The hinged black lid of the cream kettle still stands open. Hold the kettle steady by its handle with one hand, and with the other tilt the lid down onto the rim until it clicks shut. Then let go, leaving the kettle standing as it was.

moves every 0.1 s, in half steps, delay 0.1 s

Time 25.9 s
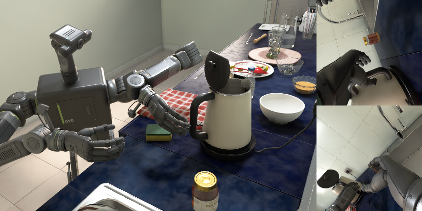C529 R463612411589504545545500411064t515507625i521586626m504587625r488587622l472589609e339644425 L514630447590544497503500600058t515490624i521416626m504419625r487417622l473415609e525598529

Lt500517500i495482499m501533470r501538475l504533492
Lt500518498i495484497m502530458r502538456l506544472
Li497490498r499522455l504532457
Lr501505472l502513464
Lm501502493r501500493l500500481
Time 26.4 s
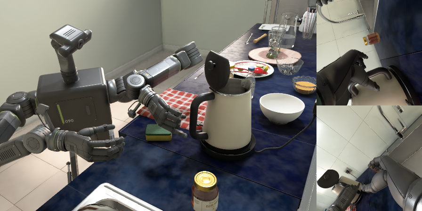C529 R463612411589504545545500411064t515507625i521586626m504587625r488587622l472589609e339644425 L514630447590544497503500600071t515511623i515395624m506457580r489460569l478462568e525598529

Lm500500495r501500498l501500495
Lt500501500r501500498l501500498
Ll501500498
Rt500501500i500499500m500498500r500498500l500499500 Lt500492501i500504501l500499497
Rt500504500i500498500 Lt500487501i500509501
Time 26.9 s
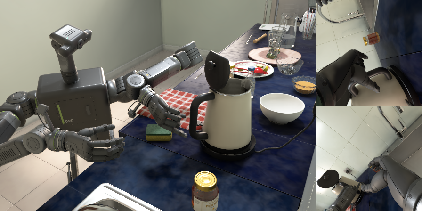C529 R463612411589504545545500411064t515508625i521586626m504586625r488587622l473589609e339644425 L514631447590544497503500600069t515511623i515398625m506457575r490460567l479461561e525598529

Rt500498500i500501500m500499500r500499500 Lt500486501i500512500
Rt500501500i500499500m500499500
Rt500513499i500493500m500496500 Li500504498
Rt501525496i500487499m500493499 Li500506499
Rt500497500i500502500m500501500 Lt500497498i500511500
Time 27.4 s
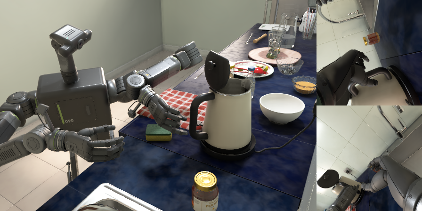C529 R463612411589504545545500411038t516525623i521577625m504580625r488586622l472588609e339644425 L514631447590544497503500600046t515496625i515414625m506457575r490460566l479461560e525598529

Rt500488500i500506500m500503500r500499500l500499500 Lt500491499i500506500
Rt499485501i500507500m500504500 Lt500489500i500505500
Rm500502500 Lt500494500i500507499m500500499r500500499
Ri500501500l500501500 Lt500501500i500501500
Rt500499500 Lt500501500i500501500
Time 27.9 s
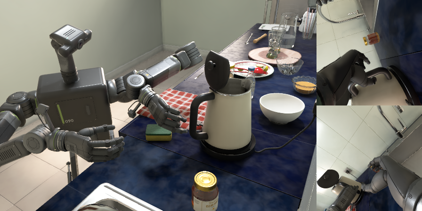C529 R463612411589504545545500411061t515509624i521585626m504585625r488585622l472588609e339644425 L514631447590544497503500600033t515487624i515423625m506456574r491460566l479461560e525598529

L496496502t501487499i501512499m500500498r500499499l500500498
L490492502t500497500i500499500m500500501r499500500l500501500
L486484502i499496500m500500501
L487472501497498503500i499493501r500500501l500500501e496492495
R499498503 L493460503494494507500
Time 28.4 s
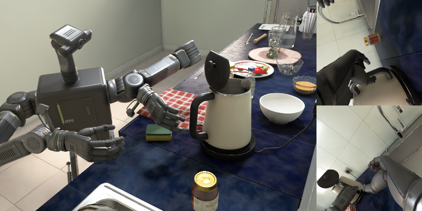C529 R463612411589504545545500411061t515509624i521585626m504585625r488585622l472588609e339644425 L512627447589545497502501600030t515484624i515422625m506457574r490460566l478461560e524596528

R508498508 L500448504491488515500
R520500518 L506438504486484519500
R540502529498500501500 L512428504483484522500
R558504541499500503500 L518418506483484522500
R573506550499500503500 L522410506485484521500
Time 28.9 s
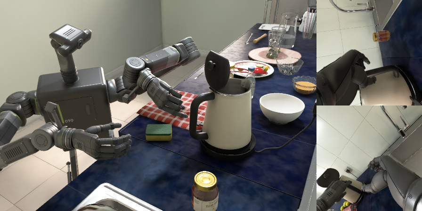C529 R471613416589505545545500411061t515509624i521585626m504585625r488585622l472588609e346645425 L515613448581559502489512599030t515484624i515422626m506457574r490460566l478461560e523593531

R581506555497500503500 L524406505484484519500e490486506
R583506554497500503500 L525406507486486519500e490486502
R583506554498500505500 L526408506486486519500
R584506556e585490521 L527406508486486519500
R583508554497500503500e575470519 L528410510485486517500
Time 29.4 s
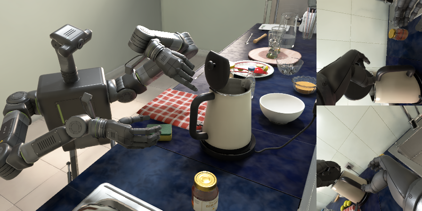C529 R493615430589509546546500411061t515509624i521585626m504585625r488585622l472588609e368645428 L522590449568573503473520594030t515484624i515422626m506457574r490460566l478461560e519588533

R577506550497500503500e566452518 L528418510487486516500
R570506543498500505500e558446519 L525430507487486516500
R558504535498500505500e550452521 L520446507488488513500
R541502526e538462519 L513464505491492510500
R527500517e525472513 L506480504494494507500
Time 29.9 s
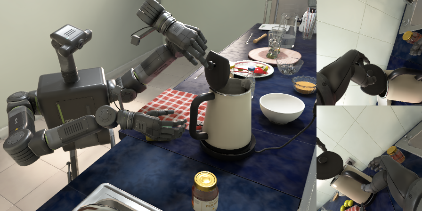C529 R510618440588513546546500411061t515509624i521585626m504585625r488585622l472588609e381634433 L528575451557582502461525588030t515484624i515422626m506457574r490460566l478461560e516583532

R513498512498500501500e516478508 L502488504
R504500505
hold
hold
R502498506t500501500i500499500m500499500r500499500l500499500 L499498503
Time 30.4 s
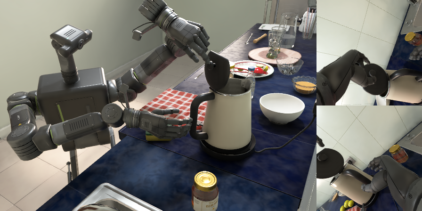C529 R512618441588514546546500411061t515509624i521585626m504585625r488585622l472588609e383631434 L528574451556583502459526588030t515484624i515422626m506457574r490460566l478461560e515583531

R509498511t500505500i500495500m500495500r500495500l500495500e512488508 L502500504
R520498518l500495500e519478514 L509504505501498497500
R529498523t500505500i500495500m500495500r500495500l500495500e530472520 L514506507502498495500
R533502523500502500500t500504500i500495500m500495500r500495500l500495500e533474523 L516510508504500494500
R531502522t500504500i500495500m500495500r500495500l500495500e531476524 L518512508503500492500t500497500i500503500
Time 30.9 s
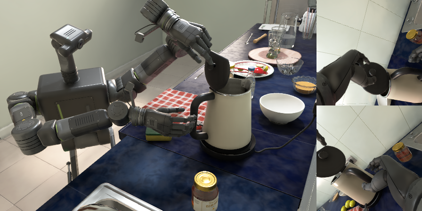C529 R519618445588514546546500411049t515515624i521578626m504578625r488578622l472580609e388627437 L531575452558581504459525588030t515484624i515422626m506457574r490460566l478461560e517584532

R525500518t500504500i500495500m500495500r500495500l500495500e526480522 L518514508t500495500i500506500
R519498514t500504500i500494500m500495500r500495500l500495500e523484519 L516512507502498495500t500495500
R511500511t500504500i500494500m500495500r500495500l500495500e519488514 L510510504502498495500t500496500i500506500
R504498505t500504500i500494500m500495500r500495500l500495500 L508508503t500496500i500506500
R501498502t500504500i500494500m500495500r500495500l500495500 L505504502501500497500i500506500
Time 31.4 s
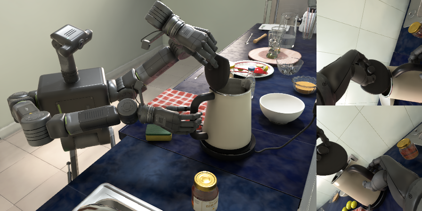C529 R524619448588514545546500411034t515521625i521569626m504570625r488570622l472572609e393623441 L536579453562579506459526588020t515478624i515430626m506457574r490460566l478461560e519587534

Rt500505500i500494500m500495500r500495500l500495500 L503502503t500496500i500506500
Rt500505500i500494500m500495500r500495500l500495500 Lt500496500i500506500
Rt500505500i500494500m500495500r500495500l500495500 Lt500496500i500506500
Rt500505500i500494500m500495500r500495500l500495500 Lt500496500i501507500
Rt500505500i500499500m500495500r500499500l500495500 Lt500496500i501507500
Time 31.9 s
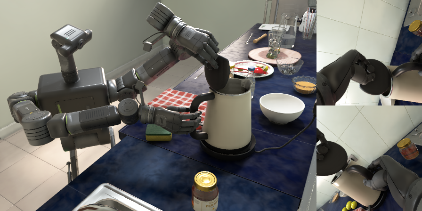C529 R524619448588514545546500411020t515527625i521561626m504563625r488563622l472564609e393623441 L537579453562578506459525588011t515473624i516439626m506457574r490460566l478461560e519588534

Rt500501500i500498499m500499500r500499499l500494500 Lt500499500i500504499
Rt500508498i500494498m500499499r500498499l500494500 Lt500493498i501508497m500500499r500500499l501500499
Rt501514496i500490497m500497498 Lt501486496i502513495m500500497r500500497l501500497
Rt501519494i499489497m500496498l501498500 Lt501482495i503517494
Rr500498499l501498499 Li503516494m500500497r500500497l501500497
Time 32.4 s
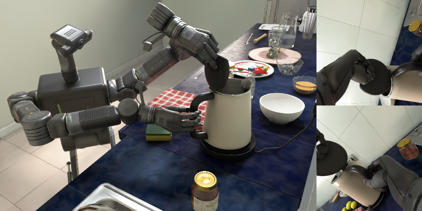C529 R524619448588514545546500411017t515528625i521559626m504561625r488562622l472558610e393623441 L537579453562578506459525588007t516471624i516442625m506456572r490460564l479461557e519588534

Rm500496499 Li503517494m500500497r500500497l501500497
Lm500500497r500500497
Rl501499500 Lm500500497r500500497l500500498
hold
Lm500500497r500499497l500499498
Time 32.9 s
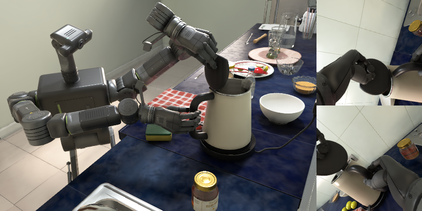C529 R524619448588514545546500411016t515528624i521559626m504561625r487562621l472558609e393623441 L537579453562578506459525588007t516471624i516442625m506456567r491460559l479461553e519588534

R496498500
Lm500500497l500499498
Lm500500497r499499499l500499499
hold
hold
L502496504498500501500m500499499r500499499l500499499
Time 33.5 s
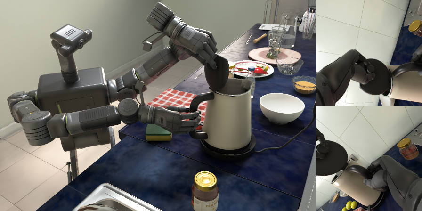C529 R524619448588514545546500411016t515528624i521559626m504561625r487562621l472558609e393623441 L537579453562578506459525588007t516471624i516442625m506456563r490459557l479459552e519588534

L508496508498498505500
L520496511495496513500
L529496514492496518500
L538500519492494523500
L543506519494494526500
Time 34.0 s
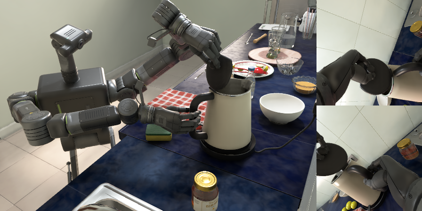C529 R524619448588514545546500411017t515528624i521559626m504561625r487562621l472558609e393623441 L541579455553585505454524585008t516471624i516442625m506455563r490458556l478458551e521590535

L543512519494494528500
L543516519494494528500
L540522518494494528500
Rr500499500l500498499 L537526517494494528500
R496496502 L532530515494496528500
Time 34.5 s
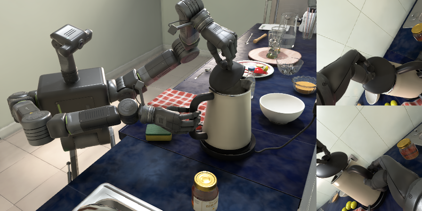C529 R524619448588514545546500411016t515528624i521559626m504561625r487562621l472558609e393623441 L553585460526596503443513581008t516471624i516442626m506455563r490458556l478458551e523594536

L529534514496498528500
L522534512497498525500
L517530510497498523500
L509520507498500516500
L504514505499500509500
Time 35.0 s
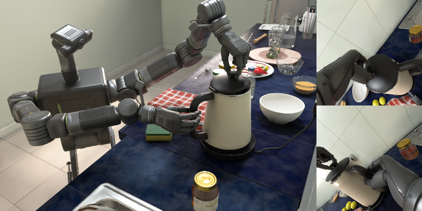C529 R524619448588514545546500411016t515528624i521559626m504561625r487562621l471558609e393623441 L558593462505600500440503580008t516471624i516442625m506455563r490458556l478458551e526598536

L499512503500500506500
L499514503500500506500
L499516503
L498520501
L498524501
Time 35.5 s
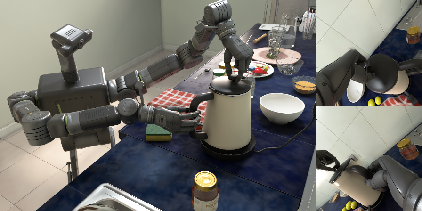C529 R524619448588514545546500411016t515528624i521559626m504561625r487562622l471558609e393623441 L559596462500600499440501580007t515471624i516442625m506455563r490458556l478458551e527600537

L498528501502500499500
hold
L500528500
hold
hold
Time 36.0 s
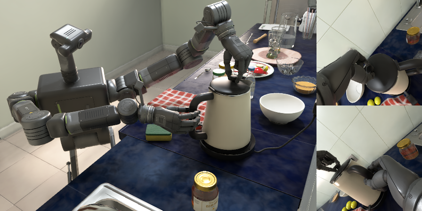C529 R524619448588514545546500411016t515528624i521559626m504561625r487562621l471558609e393623441 L558596463500600498440501580007t515470624i516441626m506455563r490458556l478458551e527600537

Rt501509497i500495498m500498499r500499500l501499500 L500518500t501492498i502509497
Rt500499500i500499500m500499500r500499500l500500501 L500510500t499500500i500501500
Ri500501500m500501500r500501500l500501500 L500502500t500501500i500499500
Rt500499500i500502500m500502500r500502500l500502500 L498498501t499502500i499499500
Rt500499500i500502500m500503500r500503500l500502500 L497498503t500503500i500498500
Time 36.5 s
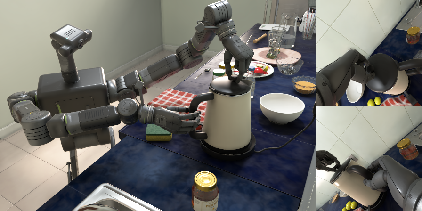C529 R524619448588514545546500411020t515526625i521560626m504562625r487563622l471559609e393623441 L559596462499600499440500580010t515472624i516439626m506455563r490458556l478458551e526599536

Rt500498500i500503500m500503500r500504500l500504500 L495496504t500503500i500497500
Rt500493500i500511500m500509500r500508500l499511500 Lt500508500i499488500m500501504r500500503l500501503
R494498500t500488500i500516500m500514500r500511500l499518500 L496494502t500513500i499481499r500501504
R485498495t500485500i500518500m500516500r500515500l500517500 L496490502t500517501i499479499m500501508r500502507l501502506
R474494489t500486500i500515499m500515500r500513500l502515500 L496484500t500515501i500485500m500501507l500501503
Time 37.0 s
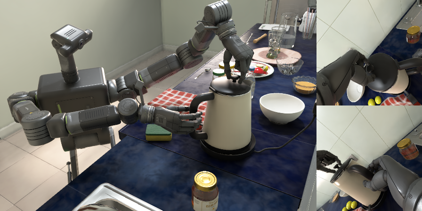C529 R524619448588514545546500411043t515517625i521574626m504574625r487574622l471575610e392623440 L559595463500600500440500580028t515483624i515424625m506456566r490459559l478459554e526599536

R451490477t500492500r500510500 L494474500t500508500i500493500m500500506r500500504l500500503
R430486466t500498500l502504500 L491464499t500502499r500500502l500500502
R412484454l501503500 L481454497501500497500r500500502
R403482449e409472464 L473448492502502495500m500500501e483470475
R400480446e403464471 L468454490502506490500r500500501l500500501e485476480
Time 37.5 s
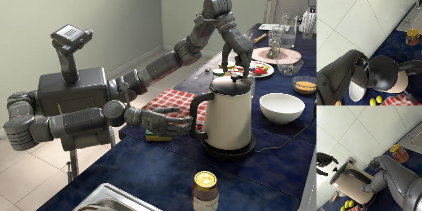C529 R506616438588513545545500411064t515507625i521586625m504586625r487586622l473588609e375621431 L556586461501600500440500580043t515493624i515413625m506456574r490460565l478460558e522592533

R397480445e400460478 L466466490505510485500
R400480446e403464486 L461474490505512481500
R402478445e405456496 L455476486505512481500l501501501
R409480447e414452505 L450480484505510481500
R417482450e425448513 L445486482505510481500e494492500
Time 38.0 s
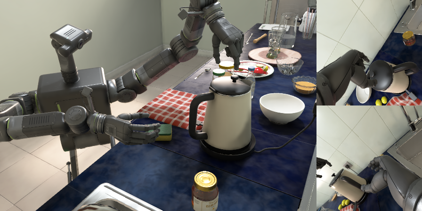C529 R483612425588513545545500411064t515507625i521586625m504586625r487587622l473589609e349611428 L548580458515599504447505585043t515493624i515413625m506456574r490460566l479461559e519588531

R431482459e442448517 L450490484504510483500e492490497
R444488469e455452521 L458496487504508488500
R464490480e475464517 L470498491503504492500
R476492488e487476512 L481496495
Re496488506 L491498499
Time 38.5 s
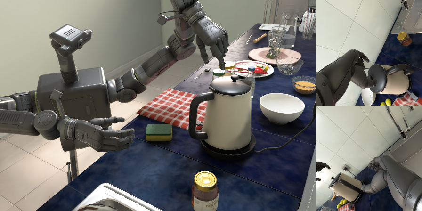C529 R469608416588513545546500411064t515507625i521586625m504586625r487587622l473589609e339601432 L538578454527596506454508588043t515493624i515413625m506456574r490460566l479461560e518586530

R493498499 L496498500500502500500
hold
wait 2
Lt500501501m500500501
Lt500505501i501494501m499499511r500501505l500500501
Lt500511501i503488501m498488533r499499525l501502514
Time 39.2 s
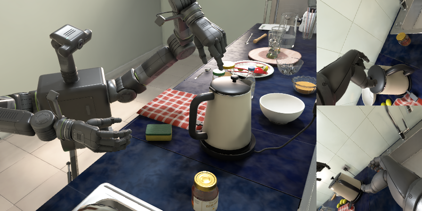C529 R468609416588514545546500411064t515507625i521586625m504586625r487587622l473589609e338600433 L538578454527596506454508589046t515495624i515411625m506457578r490460567l479461560e518586530

Lt500515499i505487500m498459546r496474550l499490538
Lt500513498i505488498m499446537r497442548l495458545
Lm500457515r499442527l491439527
Lt500504499m500477501r501460504l494449503
Lm500488499r501483498l499477495
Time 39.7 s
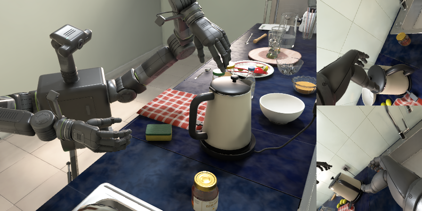C529 R468609416588514545546500411064t515507625i521586625m504586625r487587622l473589609e338600432 L538578454527596506454508589096t515511623i521394624m504403626r487405624l472412609e518586530

Ll501492497
Ll500497498
Lt500495501i500501500m500501500l500499500
L489496500501500497500t500488501i500506501m500507500r500506500l500503502
L481498497501502493500t500484501i500512501m500512500r500511500l500507503
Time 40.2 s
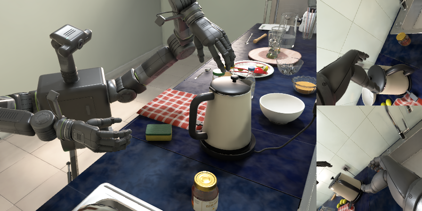C529 R468609416588514545546500411064t515507625i521586625m504586625r487587622l473589609e338600432 L537578454527596506454508589095t515507624i521397625m504396625r488396622l472399604e518586530

L466502490503508486500t500486501i500514501m500512500r500511500l500509504
L449508486505512481500t500494500i500512500m500512500r500511500l500509503
L437518483509516475500t500495500i500505500m500510500r500511500l500505501
L430530481509518470500i500504500m500505500r499504500
L430546483510520466500t500498500i500501500m500499500r499504500
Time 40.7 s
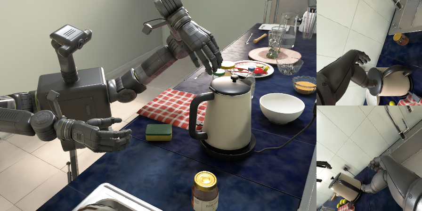C529 R468609416588514545546500411064t515507625i521586625m504586625r487587622l473589609e338600432 L526582450546589507466510594064t515492624i521412625m504414625r488413622l474416611e517585530

L436556487510520466500t500493500i500505500m500501500l499497499
R499496503 L444566491510520468500t500499500i500502500m500502500
L451574492509518468500t500495500i500503500m500503500e513518495
L456582494510518468500t500502500i500499500m500501500
L464588497510520468500i500499500
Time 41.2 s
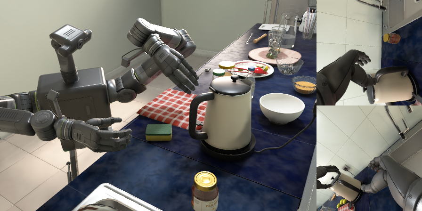C529 R468608416588514545546500411064t515507625i521586625m504586625r487587622l473589609e338600433 L514597447569572504483510598057t515488624i521416625m504415625r487415622l474417611e519588530

L472592501510520468500i500499500
L480596504510520468500
L488594507509518470500e520532492
L496588506508516473500e522536491
L501578508507512480500
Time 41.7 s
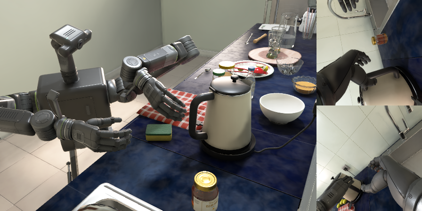C529 R468608416588514545546500411064t515507625i521586625m504586625r487587622l473589609e338600433 L510621447587550497502503600060t515490624i521415625m504415625r487415622l474417611e524595529

L505564507
L505544507
L504528505500500500500
L501512502
hold
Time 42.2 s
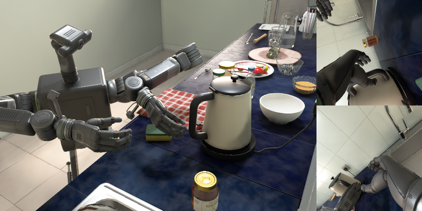C529 R468608416588514545546500411064t515507625i521586625m504586625r487587622l473589609e338600433 L512634448590544494506500600060t515490624i521415625m504415625r487415622l474417611e526599528

hold
L505500502
L514504503
L530512500
L541518500
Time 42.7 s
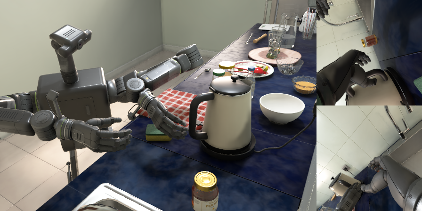C529 R468608416588514545546500411064t515507625i521586625m504586625r487587622l473589609e338600433 L515636448590544494506500600060t515490624i521415625m504415625r487415622l474417611e528602530

L545520499
L539516499t500497500i500503500m500503500r500503500l499495499
L526510500t500492500i500508500m500508500r500508500l499501498
R496498502500500500500 L515506500t500488500i500512500m500512500r500512500l499505499
Lt500489500i500512500m500512500r500512500l499508499
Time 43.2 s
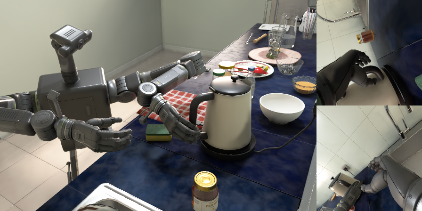C529 R468608416588514545546500411064t515507625i521586625m504586625r487587622l473589609e338600433 L524640448590544494506500600049t515485625i521421626m504421625r487420622l473417610e531611535

Lt500490500i500512500m500512500r500513500l500510500
Lt500490500i500513500m500512500r500513500l500511500
Lt500497500i500506500m500505500r500506499l500504500
Lt500503500i500506500m500506500r501507499l500505500
Li500501500m500506500r500506500l500505500
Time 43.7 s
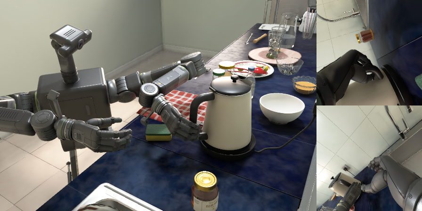C529 R468608416588514545546500411064t515507625i521586625m504586625r487587622l473589609e338600433 L524640448590544494506500600022t515474625i521437626m504437626r487438622l472430610e531611536

Lr500505500
Lm500506500r500505500l500506500
Lm500506500r500505500l500506500
Lm500506500r500505500l500506500
Lt501488498i500506498m500502498r500502500l500508500
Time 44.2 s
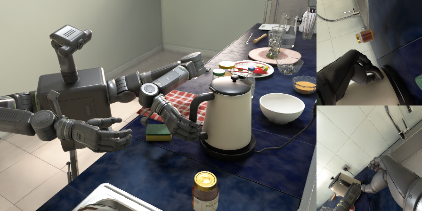C529 R468608416588514545546500411064t515507625i521586625m504586625r487587622l473589609e338600433 L524640447590544494506500600020t515478625i521438626m504447626r487447622l472439610e531611535

Lt502473493i499514496m500504497r500501500l500507500
Lt500496500i500501500m500501500r500501500
Lt502485496i500508497m500504499l501503499
Lt504471489i500516493m500507497l502504499
Lt505462483i499520491m501509495
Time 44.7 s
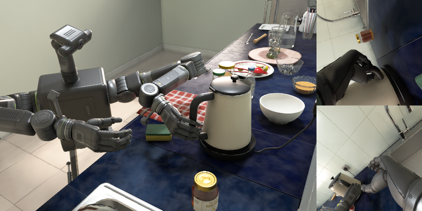C529 R468608416588514545546500411064t515507625i521586625m504586625r487587622l473589609e338600433 L524640447590544495506500600012t514473624i521440625m504451624r487449622l472446610e531611535

Lm501506497
Lt509468486i498521491m500506498r500503500l500503499
Lt509471487i499521491l499504499
Lt509470487i498522491m500506498r500503500
Lt509468486i499522491
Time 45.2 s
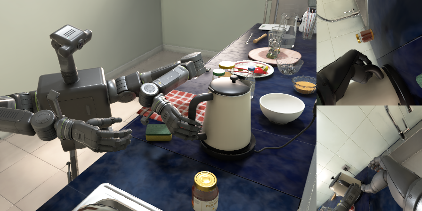C529 R468608416588514545546500411064t515507625i521586625m504586625r487587622l473589609e338600433 L525640448590544495506500600000t512465622i517445624m503456623r487452622l472448609e531611535

Lt510468486m502506498l499503499
Li500521490l498503499
L497502499t508467485i498522490l497503499
L500502496498498501500l496502500
L504502490498494501500l496502500
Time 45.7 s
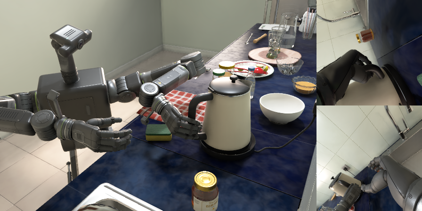C529 R468608416588514545546500411064t515507625i521586625m504586625r487587622l473589609e338600433 L525640447590543495506499600000t514465623i521445625m504457623r487453622l472449609e531610535

L509502485498492501500
L516502481498488501500l498504499
L521502476498486501500
L524502475498484501500
L526502474498484501500
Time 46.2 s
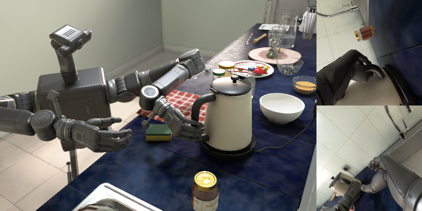C529 R468608416588514545546500411064t515507625i521586625m504586625r487587622l473589609e339600433 L528640443590543503497499600000t514464623i521446625m504458623r487453622l472449609e528604528

L527502476498484501500
L527502476498486501500e496498469
L527502476496486502500e497500471
L529502477496486500500
L529502477497484499500
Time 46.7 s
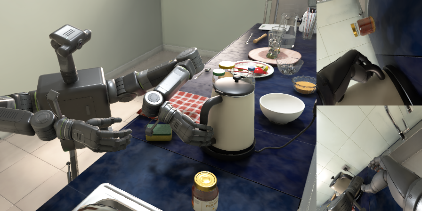C529 R468608416588514545546500411064t515507625i521586625m504586625r487587622l473589609e339600433 L535640437589544515484499599000t514463622i521447625m504458623r487453622l472449609e526601520

L530502479497484499500
L532502478498484501500
L533502480498486501500
L534502482497486499500t508470486i498520490l497503499
L532502483496486500500
